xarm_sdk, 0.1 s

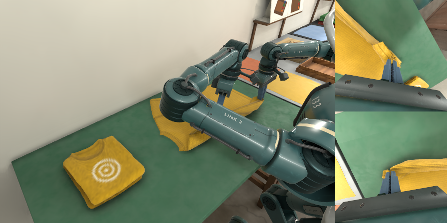R 382 -205 67, -5 -1 -100, -1 100 0, 3. L 383 101 149, -1 22 -98, -49 85 19, 4. Base. Camera 7 649 638, 61 -50 -62, -65 -76 -1
right.set_servo_cartesian([381.8, -204.7, 66.8, -179.7, -3.0, -179.7])
right.set_gripper_position(19)
left.set_servo_cartesian([383.4, 101.0, 148.5, 168.8, 5.7, -150.9])
left.set_gripper_position(28)
base.move(0.0, 0.0, 0.0)

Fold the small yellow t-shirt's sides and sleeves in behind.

right.set_servo_cartesian([373.6, -204.8, 66.9, -179.7, -3.1, -179.6])
right.set_gripper_position(24)
left.set_servo_cartesian([375.2, 101.0, 148.6, 168.8, 5.7, -150.8])
left.set_gripper_position(29)
base.move(7.3, 0.0, 0.0)
